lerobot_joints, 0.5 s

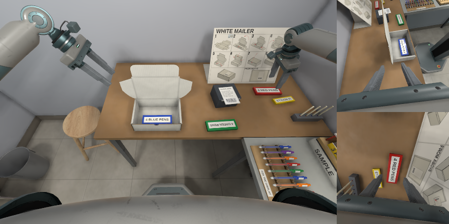R joints 85 51 -99 61 79 -80 -77, 695 -597 871, 0 -26 -97, 100 -1 0, 76. L joints 65 54 -54 102 102 -86 -46, 593 244 1001, -1 -53 -85, -100 1 0, 61. Torso joints 707. Base. Head -1 56. Camera 127 -1 1420, 56 -1 -83, -1 -100 0
{"right_j1.pos": 85.4, "right_j2.pos": 51.4, "right_j3.pos": -99.0, "right_j4.pos": 61.4, "right_j5.pos": 78.6, "right_j6.pos": -80.2, "right_j7.pos": -76.9, "right_grip.pos": 59, "left_j1.pos": 65.2, "left_j2.pos": 53.9, "left_j3.pos": -53.6, "left_j4.pos": 101.7, "left_j5.pos": 102.1, "left_j6.pos": -86.1, "left_j7.pos": -46.4, "left_grip.pos": 47, "t1.pos": 707.5, "forward.pos": 0.0, "left.pos": 0.0, "turn_left.pos": 0.0, "pan.pos": -0.8, "tilt.pos": 55.8}

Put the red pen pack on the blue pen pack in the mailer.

{"right_j1.pos": 78.9, "right_j2.pos": 48.8, "right_j3.pos": -98.2, "right_j4.pos": 56.3, "right_j5.pos": 77.7, "right_j6.pos": -74.5, "right_j7.pos": -77.7, "right_grip.pos": 59, "left_j1.pos": 65.2, "left_j2.pos": 53.9, "left_j3.pos": -53.6, "left_j4.pos": 101.7, "left_j5.pos": 102.1, "left_j6.pos": -86.1, "left_j7.pos": -46.4, "left_grip.pos": 47, "t1.pos": 707.5, "forward.pos": 0.2, "left.pos": 0.0, "turn_left.pos": 0.0, "pan.pos": -0.8, "tilt.pos": 55.8}
